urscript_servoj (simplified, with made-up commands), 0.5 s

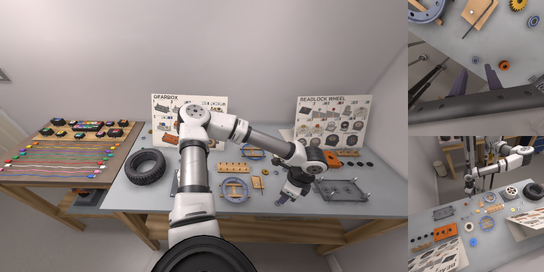R joints -11 101 99 120 85 76 -157, 521 -314 69, 0 -1 -100, 76 -65 1, 39. Torso joints 688. Base. Head 0 42. Camera 254 0 627, 74 0 -67, 0 -100 0
servoj([-0.1885, 1.7709, 1.7323, 2.0974, 1.4814, 1.3270, -2.7455])
rq_move(165)
set_torso([0.688])
set_base([0.000, 0.000, 0.0000])
set_head([0.0014, 0.7313])

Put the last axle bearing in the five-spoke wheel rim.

servoj([-0.1733, 1.7151, 1.8270, 2.0895, 1.5775, 1.2714, -2.7574])
set_base([0.000, 0.000, -0.0001])
